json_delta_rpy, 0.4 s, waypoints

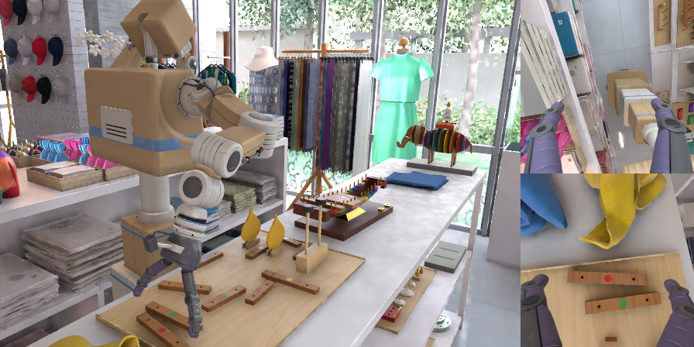R -382 -621 56, -41 0 -91, 1 100 0, 126, tips 0 -91 136, 0 89 136. L 332 239 255, 0 0 -100, 0 -100 0, 126, tips 0 75 146, 0 -74 147. Base. Camera -756 -1220 498, 70 67 -25, 69 -72 1

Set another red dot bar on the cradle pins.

{"right": {"position": {"x": -0.5, "y": 1.2, "z": -6.4}, "rotation": {"roll": 0.0, "pitch": -0.2, "yaw": 0.0}, "thumb": {"thumb_x": 0.0, "thumb_y": 0.1, "thumb_z": 0.0}, "index": {"index_x": 0.0, "index_y": 0.2, "index_z": -0.1}}}
